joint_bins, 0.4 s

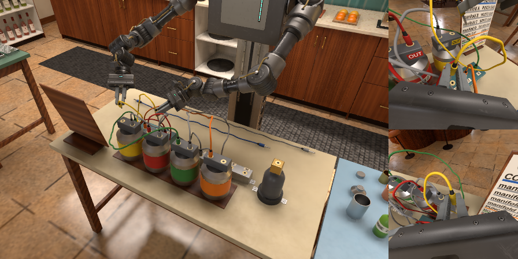R joints 28 44 -23 95 -45 -21 55, 648 -320 268, 72 41 -56, 52 -85 4, 15. L joints 53 -6 -110 75 21 -48 63, 536 -210 186, 72 -55 -43, -65 -75 -12, 14. Torso joints 925. Base. Camera 1361 451 935, -67 -38 -63, -50 87 0

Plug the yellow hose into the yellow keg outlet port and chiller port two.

126 117 126 113 142 135 117 0 108 117 127 73 136 185 141 0 128 128 128 128
